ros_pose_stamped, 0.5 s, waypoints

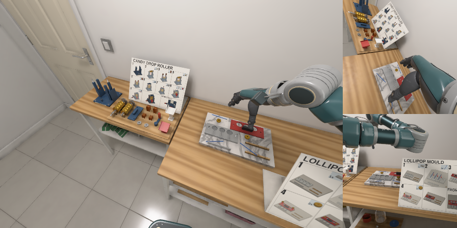R 503 -182 330, -1 0 -100, 90 44 -1, 96, tips 15 -12 123, 21 106 124, 4 106 125, -13 107 122, -28 104 102. Base. Head 10 48. Camera 133 12 704, 65 12 -75, 17 -98 0
pose: {position: {x: 0.5031, y: -0.1825, z: 0.3301}, orientation: {x: -0.531, y: -0.848, z: 0.002, w: 0.004}}
gripper: {position: 0.0960}
thumb: {thumb_x: 0.0149, thumb_y: -0.0120, thumb_z: 0.1231}
index: {index_x: 0.0211, index_y: 0.1056, index_z: 0.1242}
middle: {middle_x: 0.0039, middle_y: 0.1063, middle_z: 0.1253}
ring: {ring_x: -0.0125, ring_y: 0.1067, ring_z: 0.1216}
little: {little_x: -0.0281, little_y: 0.1044, little_z: 0.1022}
base: {forward: 0.0000, left: 0.0000, turn_left: 0.000}
head: {pan: 0.175, tilt: 0.842}

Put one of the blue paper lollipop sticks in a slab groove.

pose: {position: {x: 0.5023, y: -0.1836, z: 0.3303}, orientation: {x: -0.531, y: -0.848, z: 0.001, w: 0.004}}
base: {forward: 0.0218, left: 0.0351, turn_left: -0.002}
